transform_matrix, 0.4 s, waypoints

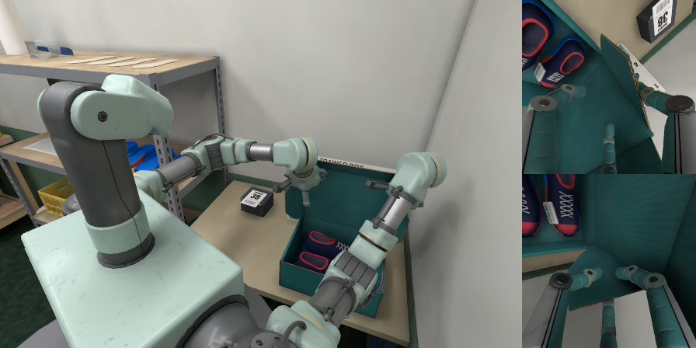R 706 -159 313, 56 21 -80, 83 -20 53, 23, tips 0 -20 147, 17 10 147, -16 8 146. L 605 91 309, 56 21 -80, -15 98 16, 76, tips 0 49 147, 39 -22 147, -39 -22 147. Base. Camera -43 -304 800, 63 59 -51, 68 -74 -1
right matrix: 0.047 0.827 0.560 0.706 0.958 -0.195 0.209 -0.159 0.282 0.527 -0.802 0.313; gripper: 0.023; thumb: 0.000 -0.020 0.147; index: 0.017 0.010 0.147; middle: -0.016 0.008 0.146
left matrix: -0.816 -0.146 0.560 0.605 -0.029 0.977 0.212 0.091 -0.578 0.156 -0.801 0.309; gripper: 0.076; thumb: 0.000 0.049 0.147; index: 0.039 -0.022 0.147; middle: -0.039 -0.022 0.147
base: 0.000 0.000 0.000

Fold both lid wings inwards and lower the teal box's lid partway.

right matrix: 0.032 0.816 0.577 0.703 0.957 -0.192 0.219 -0.156 0.290 0.545 -0.787 0.312; gripper: 0.007; thumb: 0.000 -0.020 0.146; index: 0.018 0.010 0.147; middle: -0.007 0.006 0.142
left matrix: -0.816 -0.145 0.559 0.605 -0.029 0.977 0.210 0.090 -0.577 0.155 -0.802 0.308; gripper: 0.073; thumb: 0.000 0.042 0.147; index: 0.039 -0.023 0.147; middle: -0.039 -0.023 0.147
